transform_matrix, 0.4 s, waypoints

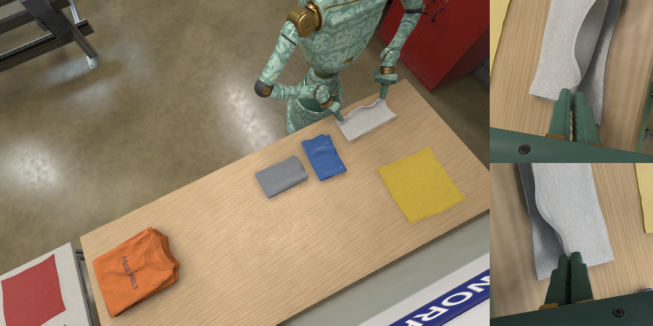R 355 -137 850, 62 38 -68, 74 1 68, 3. L 348 128 851, 63 -37 -69, -74 0 -67, 5. Base. Camera 847 -819 2189, -36 8 -93, 45 89 -9
right matrix: -0.268 0.736 0.622 0.355 0.925 0.014 0.381 -0.137 0.271 0.677 -0.684 0.850; gripper: 0.003
left matrix: -0.248 -0.740 0.625 0.348 -0.928 -0.005 -0.374 0.128 0.279 -0.673 -0.685 0.851; gripper: 0.005
base: 0.000 0.000 0.000

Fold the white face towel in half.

right matrix: -0.279 0.702 0.656 0.347 0.926 0.016 0.377 -0.137 0.253 0.712 -0.654 0.834; gripper: 0.000
left matrix: -0.258 -0.704 0.662 0.340 -0.929 -0.007 -0.369 0.128 0.265 -0.710 -0.653 0.834; gripper: 0.007
